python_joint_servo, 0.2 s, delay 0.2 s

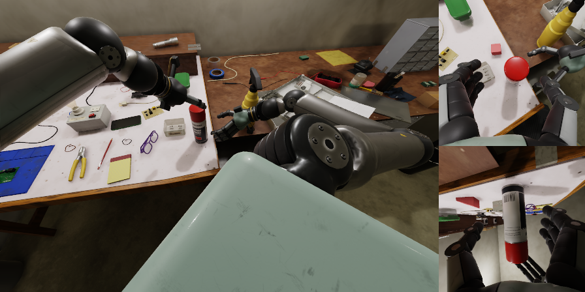R joints 112 136 -119 127 -41 17 -36, 376 -442 101, 75 43 -50, -49 87 0, 104, tips 0 -62 145, 23 60 146, 0 60 146, -23 60 146. L joints 100 -15 -82 78 -60 -4 -162, 452 -357 245, 16 -62 -77, -97 -24 0, 104, tips 0 61 145, 23 -60 146, 0 -60 146, -23 -60 146. Torso joints 667. Camera 96 -63 584, 35 -48 -80, -81 -59 0
right.servo_j([1.956, 2.370, -2.068, 2.214, -0.721, 0.292, -0.634])
right.gripper.move(0.104)
right.move_thumb(0.000, -0.062, 0.145)
right.move_index(0.023, 0.060, 0.146)
right.move_middle(0.000, 0.060, 0.146)
right.move_ring(-0.023, 0.060, 0.146)
left.servo_j([1.749, -0.255, -1.423, 1.357, -1.045, -0.074, -2.827])
left.gripper.move(0.104)
left.move_thumb(0.000, 0.061, 0.145)
left.move_index(0.023, -0.060, 0.146)
left.move_middle(0.000, -0.060, 0.146)
left.move_ring(-0.023, -0.060, 0.146)
torso.move(0.667)

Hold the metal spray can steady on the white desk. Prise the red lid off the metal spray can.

right.servo_j([2.030, 2.281, -2.192, 2.211, -0.656, 0.194, -0.609])
right.gripper.move(0.089)
right.move_thumb(0.000, -0.056, 0.145)
right.move_index(0.023, 0.051, 0.146)
right.move_middle(0.000, 0.050, 0.146)
right.move_ring(-0.023, 0.050, 0.146)
left.servo_j([1.752, -0.290, -1.527, 1.326, -0.943, -0.056, -2.811])
left.gripper.move(0.090)
left.move_thumb(0.000, 0.055, 0.145)
left.move_index(0.023, -0.052, 0.146)
left.move_middle(0.000, -0.052, 0.146)
left.move_ring(-0.023, -0.052, 0.146)
torso.move(0.668)
